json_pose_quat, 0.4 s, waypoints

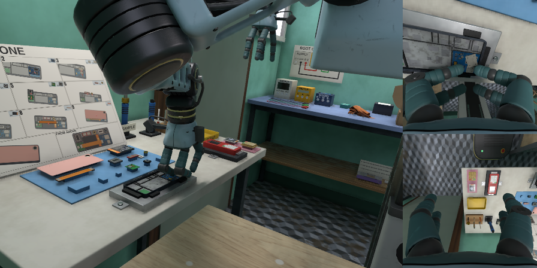R 355 -270 1122, 0 0 -100, 0 100 0, 112, tips 19 -66 131, 19 66 131, -19 66 131, -19 -66 131. L 338 127 842, -4 -14 -99, 18 -98 13, 14, tips 19 13 109, 19 -17 112, -19 -13 109, -19 13 109. Base. Camera -9 659 1119, 49 -83 -26, -84 -53 11
{"right": {"position": [0.355, -0.270, 1.122], "rotation": [0.001, 0.000, -1.000, -0.001], "gripper": 0.112, "thumb": [0.019, -0.066, 0.131], "index": [0.019, 0.066, 0.131], "middle": [-0.019, 0.066, 0.131], "ring": [-0.019, -0.066, 0.131]}, "left": {"position": [0.338, 0.127, 0.842], "rotation": [0.065, 0.993, 0.090, -0.027], "gripper": 0.014, "thumb": [0.019, 0.013, 0.109], "index": [0.019, -0.017, 0.112], "middle": [-0.019, -0.013, 0.109], "ring": [-0.019, 0.013, 0.109]}, "base": [0.000, 0.000, 0.000]}

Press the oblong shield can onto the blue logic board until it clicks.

{"left": {"position": [0.347, 0.121, 0.842], "rotation": [0.010, 0.976, 0.216, -0.031], "gripper": 0.011, "index": [0.019, -0.014, 0.109], "middle": [-0.019, -0.014, 0.109], "ring": [-0.019, 0.014, 0.109]}, "base": [0.001, 0.000, 0.000]}
